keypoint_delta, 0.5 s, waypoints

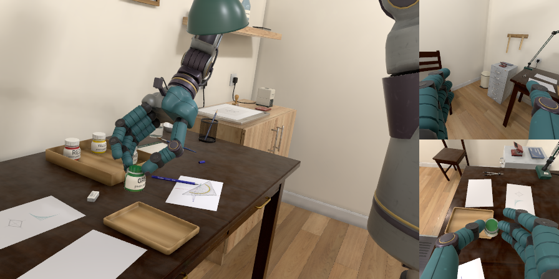R -136 323 852, -31 70 -64, -91 -1 42, 33, tips 0 -25 233, 37 49 234, 0 36 232, -37 49 234. L 329 247 171, -98 7 -18, -19 -11 98, 202, tips 0 120 232, 37 -117 234, 0 -117 234, -37 -117 234. Camera 460, 3 27 96, 99 -12 0

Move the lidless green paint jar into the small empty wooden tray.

R553514440478499507507499498t500513496i500500500m500481494r500500500 L500500500
